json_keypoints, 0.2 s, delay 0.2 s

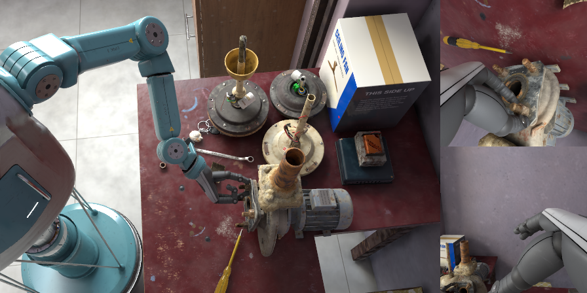R 425 -83 556, -12 79 -60, 81 43 40, 96, tips 15 -12 123, 21 106 124, 4 106 125. L 441 437 141, 73 67 -15, -44 63 64, 8, tips 15 -30 125, 15 -64 126, 6 -43 74. Camera 633 92 1256, -26 32 -91, 78 63 0
{"right": {"points": [439.5, -178.2, 627.4, 377.9, -108.2, 532.2, 471.6, -58.2, 579.0], "thumb": [15.0, -12.0, 123.1], "index": [21.2, 105.6, 124.3], "middle": [4.0, 106.3, 125.3]}, "left": {"points": [353.4, 356.8, 158.9, 434.8, 445.7, 150.3, 447.4, 427.8, 132.1], "thumb": [15.3, -30.2, 124.8], "index": [15.2, -64.0, 125.8], "middle": [6.0, -43.4, 74.0]}}

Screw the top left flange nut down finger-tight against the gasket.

{"right": {"points": [439.5, -178.4, 627.4, 377.8, -108.3, 532.3, 471.5, -58.4, 579.0]}, "left": {"points": [353.4, 356.8, 159.0, 436.6, 443.1, 147.6, 445.5, 430.5, 134.8], "thumb": [17.3, -57.1, 114.1], "index": [19.6, -36.0, 114.5], "middle": [6.0, -43.4, 71.0]}}
